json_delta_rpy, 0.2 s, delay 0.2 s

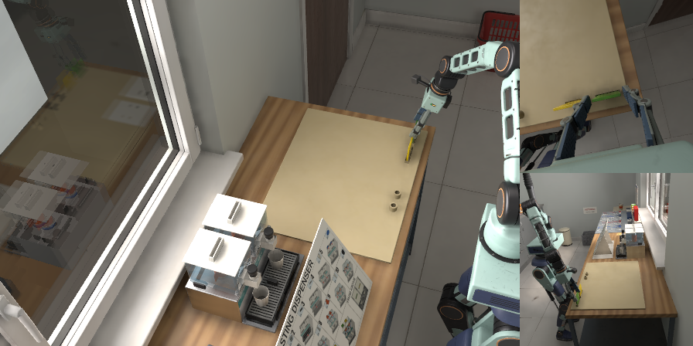R 354 -515 81, 29 1 -96, 2 -100 0, 73. Base. Camera 203 1031 1583, 30 -59 -75, -93 -36 -8

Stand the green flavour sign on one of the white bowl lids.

{}
